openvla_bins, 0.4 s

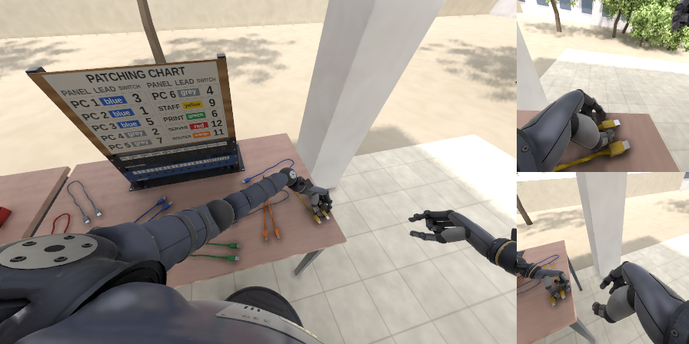R 443 153 486, -58 28 77, 45 -68 58, 17, tips 15 25 124, 15 69 126, 6 43 74, -10 40 66, -22 39 60. L 273 163 712, 32 93 15, -89 35 -29, 16, tips 17 -24 124, 16 -68 126, 6 -44 74, -10 -40 66, -22 -39 60. Base. Head 18 50. Camera 1462, 0 -65 -76

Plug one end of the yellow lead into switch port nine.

128 128 128 128 128 128 44 128 128 128 128 128 128 128 128 128 128 128 128 128 128 128 128 126 125 128 128 128 15 128 126 128 128 132 128 128 128 128 128 128 128 128 128 128 128 128 128 128 128
